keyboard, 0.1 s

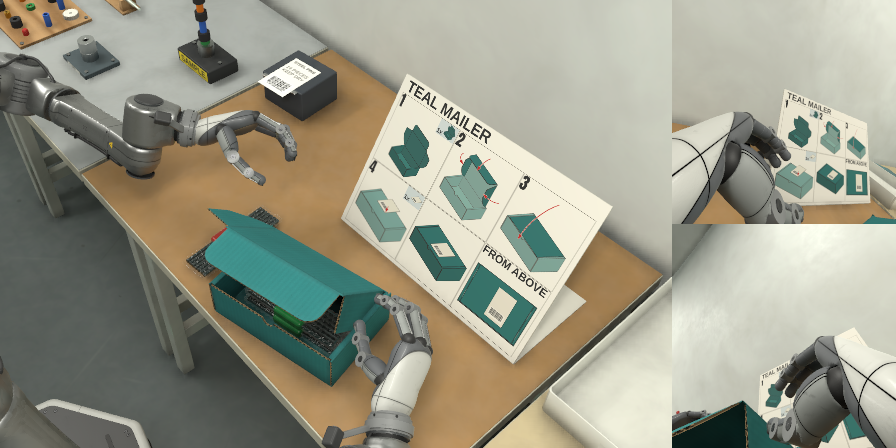R 50 886 631, -36 14 92, 70 -61 37, 33, tips 14 26 134, 25 75 136, 7 76 136, -11 76 131. L -109 884 948, 68 45 -58, -72 24 -65, 53, tips 13 -16 134, 25 -85 136, 7 -85 136, -11 -86 131. Base. Camera 1047, 0 74 67, 100 0 0

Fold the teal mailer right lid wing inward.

R> a2 f3 s4 i1 e3 j2 x1 L> w1 x1
